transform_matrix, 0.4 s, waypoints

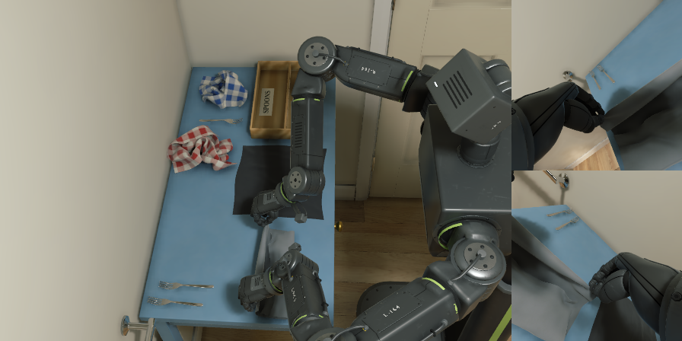R 491 -72 850, 6 0 -100, 100 -1 6, 0, tips 13 39 102, 17 45 105, 3 46 104, -11 42 102, -23 43 92. L 503 138 852, 6 0 -100, -100 1 -6, 0, tips 12 -37 102, 18 -46 105, 3 -45 104, -11 -42 103, -23 -43 92. Base. Camera 350 739 2154, 11 -60 -79, -99 -8 -8
right matrix: 0.006 0.998 0.061 0.491 1.000 -0.007 0.004 -0.072 0.004 0.061 -0.998 0.850; gripper: 0.000; thumb: 0.013 0.039 0.102; index: 0.017 0.045 0.105; middle: 0.003 0.046 0.104; ring: -0.011 0.042 0.102; little: -0.023 0.043 0.092
left matrix: -0.005 -0.998 0.060 0.503 -1.000 0.005 0.004 0.138 -0.005 -0.060 -0.998 0.852; gripper: 0.000; thumb: 0.012 -0.037 0.102; index: 0.018 -0.046 0.105; middle: 0.003 -0.045 0.104; ring: -0.011 -0.042 0.103; little: -0.023 -0.043 0.092
base: 0.000 0.000 0.000

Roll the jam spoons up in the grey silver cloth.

right matrix: 0.006 0.997 0.081 0.463 1.000 -0.006 -0.004 -0.072 -0.003 0.081 -0.997 0.861; thumb: 0.014 0.045 0.099; index: 0.017 0.039 0.102; middle: 0.003 0.044 0.104
left matrix: -0.005 -0.997 0.077 0.474 -1.000 0.005 -0.003 0.138 0.003 -0.077 -0.997 0.862; thumb: 0.014 -0.046 0.098; index: 0.017 -0.039 0.102; middle: 0.003 -0.044 0.103; ring: -0.011 -0.043 0.103
base: 0.000 0.000 0.001
